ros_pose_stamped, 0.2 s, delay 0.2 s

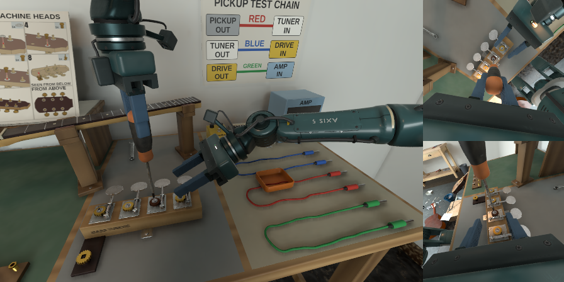R 434 -22 101, 0 86 -50, 100 0 0, 54. L 434 38 237, 0 1 -100, -90 -44 0, 28. Base. Camera 117 -20 374, 85 -19 -49, -22 -97 0
right_pose: {position: {x: 0.4345, y: -0.0224, z: 0.1008}, orientation: {x: -0.613, y: -0.613, z: -0.354, w: 0.351}}
right_gripper: {position: 0.0536}
left_pose: {position: {x: 0.4341, y: 0.0382, z: 0.2374}, orientation: {x: -0.847, y: 0.531, z: 0.002, w: 0.002}}
left_gripper: {position: 0.0285}
base: {forward: 0.0000, left: 0.0000, turn_left: 0.000}

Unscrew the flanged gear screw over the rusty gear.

right_pose: {position: {x: 0.4346, y: -0.0224, z: 0.1005}, orientation: {x: -0.613, y: -0.613, z: -0.354, w: 0.351}}
left_pose: {position: {x: 0.4351, y: 0.0385, z: 0.2422}, orientation: {x: -0.535, y: 0.845, z: 0.001, w: 0.004}}
left_gripper: {position: 0.0000}
